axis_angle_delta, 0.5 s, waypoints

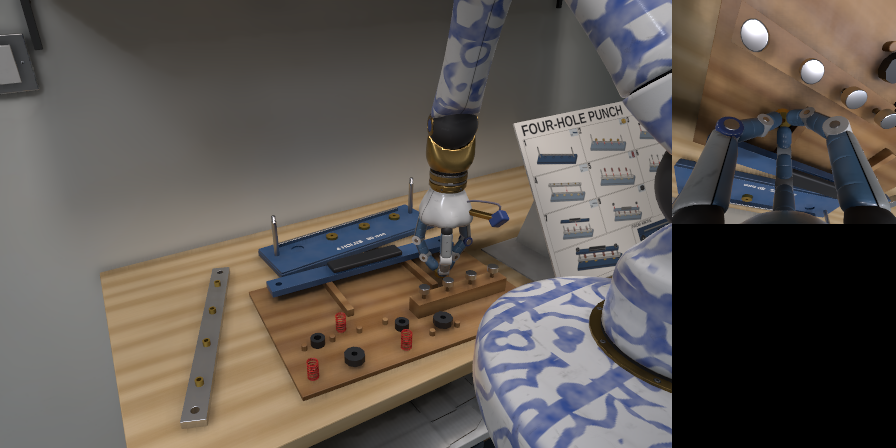R 447 -26 38, 1 0 -100, 7 100 0, 9, tips 0 -11 144, 12 5 145, -11 7 145. Base. Camera -122 462 488, 80 -40 -44, -46 -89 -4

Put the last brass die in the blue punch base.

position: 13.9 11.4 7.2; rotation: -0.01 -0.01 1.00 23.0; gripper: 0.8; thumb: 0.0 1.8 -1.1; index: -2.5 -1.3 -1.8; middle: 2.4 -1.4 -1.9
base: 0.0 0.0 0.0
